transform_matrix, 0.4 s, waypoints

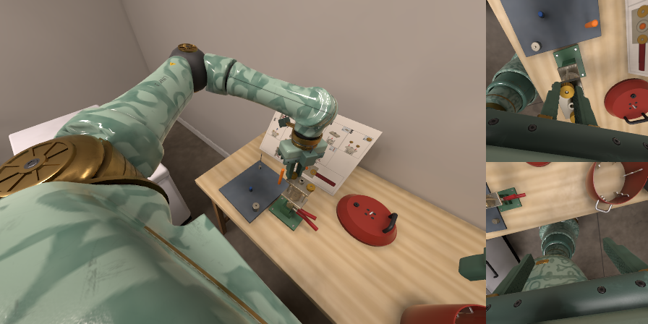R 306 -149 429, 0 0 -100, 0 -100 0, 110. L 440 161 231, -2 -4 -100, 86 -51 0, 21. Base. Camera 118 56 622, 47 47 -75, 71 -70 0
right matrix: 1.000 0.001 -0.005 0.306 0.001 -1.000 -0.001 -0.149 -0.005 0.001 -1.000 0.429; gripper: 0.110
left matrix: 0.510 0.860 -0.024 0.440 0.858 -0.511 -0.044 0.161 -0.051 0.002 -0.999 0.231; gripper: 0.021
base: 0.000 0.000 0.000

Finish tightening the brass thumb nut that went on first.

right matrix: 1.000 0.000 0.001 0.306 0.000 -1.000 0.000 -0.149 0.001 0.000 -1.000 0.429
left matrix: 0.524 0.851 -0.029 0.439 0.850 -0.525 -0.042 0.162 -0.051 -0.003 -0.999 0.231; gripper: 0.033
base: 0.000 0.000 0.001
